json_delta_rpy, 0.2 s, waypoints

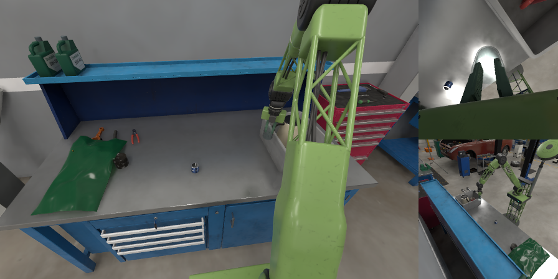R 762 -240 245, 0 1 -100, -51 -86 0, 24. Base. Camera 24 184 854, 76 -10 -64, -13 -99 0

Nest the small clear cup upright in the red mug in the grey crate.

{"arm": {"position": {"x": 0.6, "y": 0.2, "z": 0.8}, "grip": 0.25}, "base": {"forward": 0.0, "left": -109.9, "turn_left": -0.1}}
